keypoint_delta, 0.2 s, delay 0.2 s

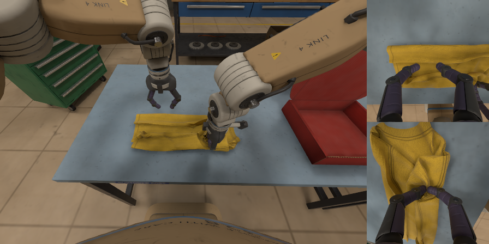R 98 447 265, 0 98 21, -1 21 -98, 0, tips 0 -10 144, 0 6 143. L -69 379 372, -1 100 10, 100 1 -1, 34, tips 0 26 146, 0 -25 147. Base. Head 0 52. Camera 485, 0 79 61, 100 0 0

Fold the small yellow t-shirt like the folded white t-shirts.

R499495500t500508498i500490497 L500500500504500500495500500t500500500i500500500 B500500500
